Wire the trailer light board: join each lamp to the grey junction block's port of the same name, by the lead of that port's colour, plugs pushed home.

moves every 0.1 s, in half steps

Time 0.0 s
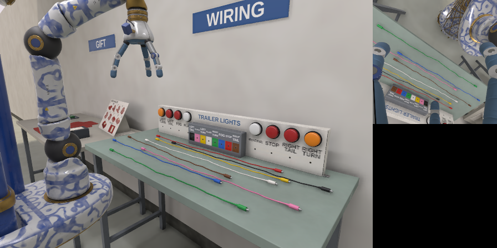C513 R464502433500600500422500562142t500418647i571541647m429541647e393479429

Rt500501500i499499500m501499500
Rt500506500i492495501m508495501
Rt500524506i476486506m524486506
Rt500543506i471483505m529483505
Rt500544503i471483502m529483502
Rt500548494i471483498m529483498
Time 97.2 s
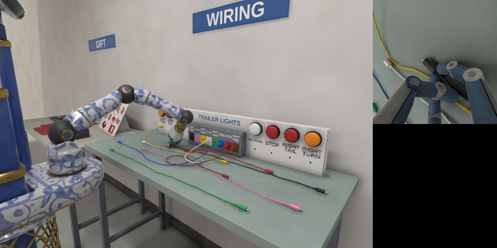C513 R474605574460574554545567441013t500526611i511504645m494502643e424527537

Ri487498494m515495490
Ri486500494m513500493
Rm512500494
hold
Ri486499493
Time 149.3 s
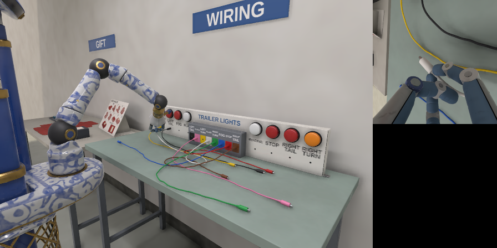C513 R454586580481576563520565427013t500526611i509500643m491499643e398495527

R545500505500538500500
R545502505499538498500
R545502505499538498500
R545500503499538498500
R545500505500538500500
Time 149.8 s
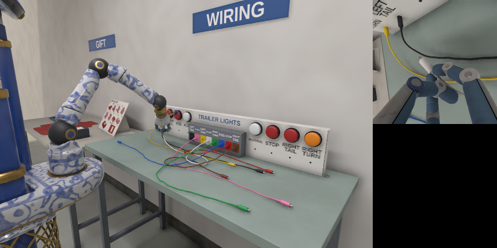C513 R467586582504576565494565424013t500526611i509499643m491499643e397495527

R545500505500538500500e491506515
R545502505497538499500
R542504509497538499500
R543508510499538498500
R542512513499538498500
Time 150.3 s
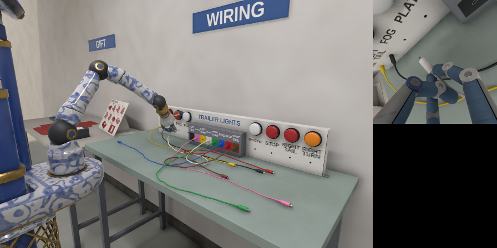C513 R479588583525577559469564430013t500526611i509500643m491499643e395497532

R541516516500538500500
R534522520500538500500
R531526522499536498500
R525528524499526498500
R522528521498518501500
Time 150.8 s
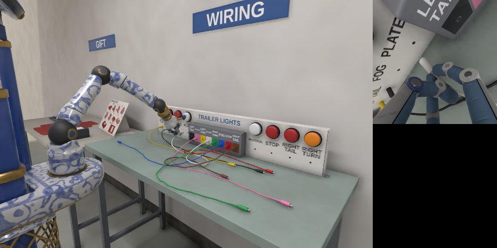C513 R488594588541577549450564441013t500526611i509499643m491499643e394503540

R513518512
R504506505
R500500500501500497500
hold
hold
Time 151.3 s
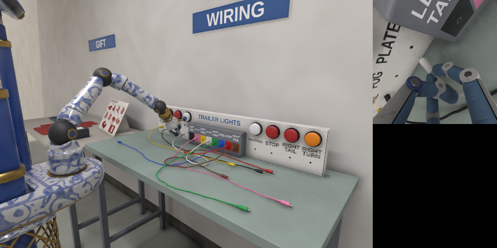C513 R489596589543577548449564443013t500526611i509499643m491499643e395505542

R507496506500502500500
R513496512500504500500
R517496515498504501500
R517496515
R512500514
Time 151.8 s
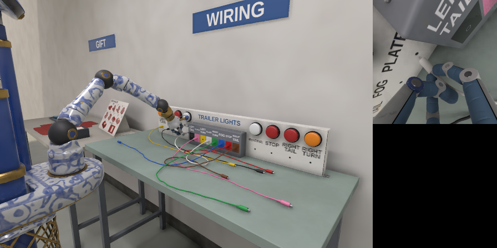C513 R493595593543578546447563443013t500526611i509499643m491499643e396508544

R509502511
R506504510
R506502508
R508498510
R512494513
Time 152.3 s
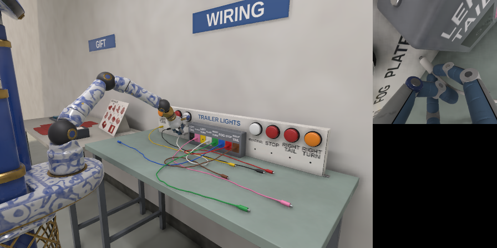C513 R495595595543577546447563443013t500526611i509501643m491500644e397511546

R515494515
R516494517
R517494519
R517496519
Rm515493491
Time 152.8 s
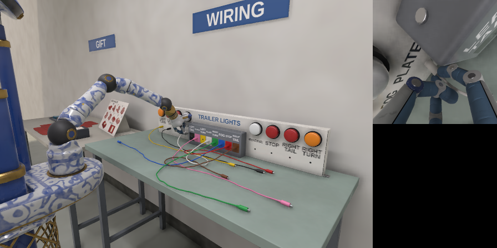C513 R497594598543578546447563443017t500526611i509509644m492508645e398513547

Rm515492491
R510502513
hold
R509502511
R505504507e498504505
R500506500
R496506495
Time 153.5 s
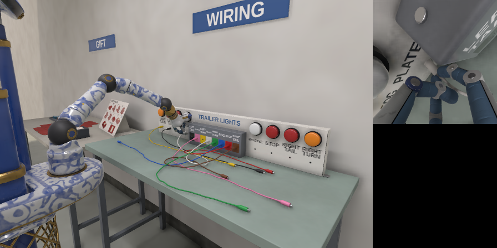C513 R497594597543578546447563443015t500526611i509507644m492506644e398513547

R492506492
hold
R497500497i485496491m515498492
hold
hold
Ri512507499m486508501
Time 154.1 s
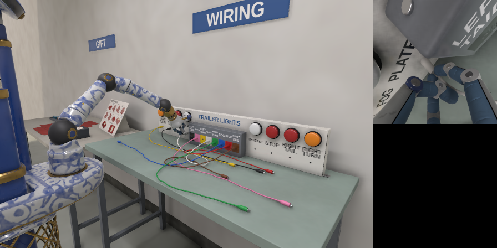C513 R496595596544577546447563443013t500526611i509502643m492501644e397512547

Ri512507498m488507498
Ri512507498m488507498
Ri507505501m493505501
Ri499501504m500502504
Ri495500504m504500504
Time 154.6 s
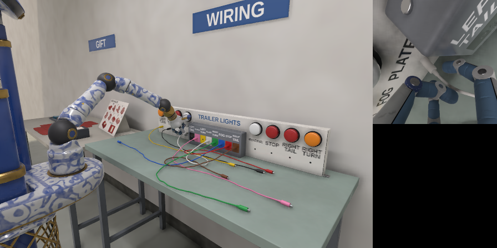C513 R496595596543577546447563443031t500526611i520509644m480509645e397512547

Ri495499504
Rm504499501
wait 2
Ri499500500m501500500
hold
R497496499
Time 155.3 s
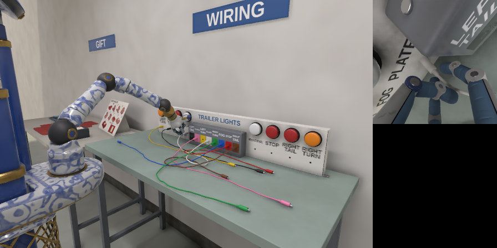C513 R496595596543577546447563443024t500526611i515509646m485508646e397512547

R492480490500496500500
R481462480500490500500
R462452470502480499500
R443450467503470501500
R428462471501462502500
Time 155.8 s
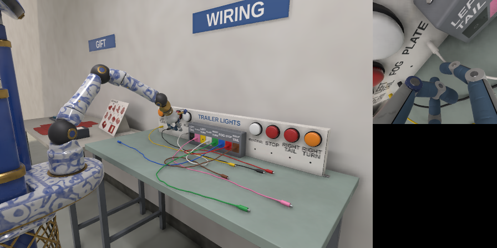C513 R486584590535577554458564436024t500526611i515509646m485508646e394502538

R417482478500460500500
R409496483500460500500e477464460
R406502487501460502500
R407504490501460502500
R407506489501458502500
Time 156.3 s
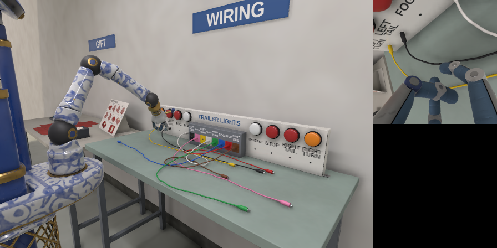C513 R462584587515576563483565426024t500526611i515509646m485508646e388492527

R409506488501460502500
R409506488501460502500
R407506489501458502500
R407506490501460502500
R409506490500460500500
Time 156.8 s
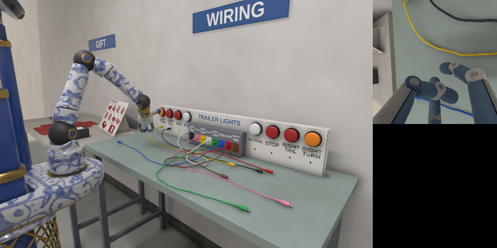C513 R437585584491575565509566425024t500526611i515509646m485508646e384487519

R407506490500458500500
R407506490501460502500
R407508490501460502500
R407508490501460502500
R408512492501460502500
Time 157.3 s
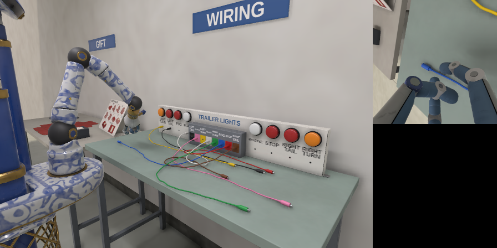C513 R412587581469575559535566434024t500526611i515509646m485508646e381484514

R419526499500462500500
R435540505500466500500e500516541
R459546510501474502500
R479542511501486502500
R492526508500494500500
